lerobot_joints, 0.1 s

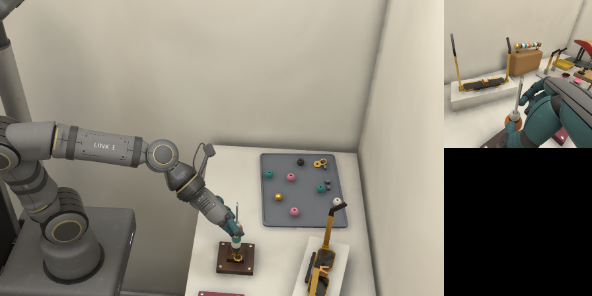R joints -27 -24 -24 126 -57 39 112, 464 -66 935, 56 21 -80, 42 -91 6, 19, tips 14 17 91, 14 61 92, 6 37 62. Torso joints 342. Base. Camera 489 -868 1824, -6 76 -65, 100 7 0
{"j1.pos": -27.4, "j2.pos": -23.9, "j3.pos": -24.5, "j4.pos": 126.3, "j5.pos": -57.0, "j6.pos": 39.0, "j7.pos": 111.7, "grip.pos": 24, "thumb_x.pos": 13.9, "thumb_y.pos": 17.2, "thumb_z.pos": 90.8, "index_x.pos": 13.7, "index_y.pos": 60.9, "index_z.pos": 92.1, "middle_x.pos": 5.5, "middle_y.pos": 36.8, "middle_z.pos": 62.0, "t1.pos": 342.1, "forward.pos": 0.0, "left.pos": 0.0, "turn_left.pos": 0.0}

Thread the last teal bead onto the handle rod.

{"j1.pos": -26.9, "j2.pos": -27.8, "j3.pos": -23.8, "j4.pos": 128.0, "j5.pos": -56.7, "j6.pos": 41.0, "j7.pos": 110.0, "grip.pos": 24, "thumb_x.pos": 14.0, "thumb_y.pos": 17.1, "thumb_z.pos": 90.8, "index_x.pos": 13.5, "index_y.pos": 60.9, "index_z.pos": 92.0, "middle_x.pos": 5.5, "middle_y.pos": 36.8, "middle_z.pos": 62.2, "t1.pos": 342.0, "forward.pos": 0.1, "left.pos": 0.1, "turn_left.pos": 0.0}
